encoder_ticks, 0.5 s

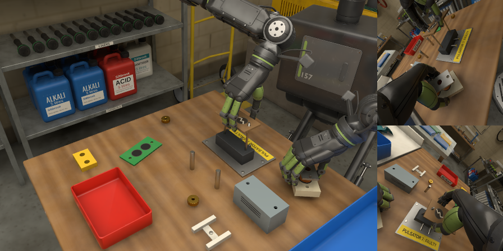R joints 125 28 -102 125 -98 88 -70, 403 -70 921, 1 1 -100, 97 -25 0, 51, tips 15 14 125, 23 80 125, 6 80 125, -10 40 58, -21 40 53. L joints 95 55 -91 130 79 -56 25, 385 100 832, 0 1 -100, -59 81 1, 50, tips 16 -13 125, 21 -78 126, 4 -78 125, -12 -78 122, -28 -74 109. Torso joints 249. Base. Camera 1013 278 1416, -61 -52 -60, -65 76 0
3467,2363,885,3467,937,3054,1252,51,15,14,125,23,80,125,6,80,125,-10,40,58,-21,40,53,3127,2676,1010,3523,2949,1407,2331,50,16,-13,125,21,-78,126,4,-78,125,-12,-78,122,-28,-74,109,249,0,0,2048

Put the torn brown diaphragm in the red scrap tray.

3484,2384,904,3317,941,3058,1075,36,16,30,123,23,70,125,6,72,124,-10,42,57,-22,41,51,3128,2676,1011,3523,2951,1406,2331,35,15,-43,119,20,-62,122,4,-69,123,-12,-74,121,-28,-74,109,249,0,0,2048
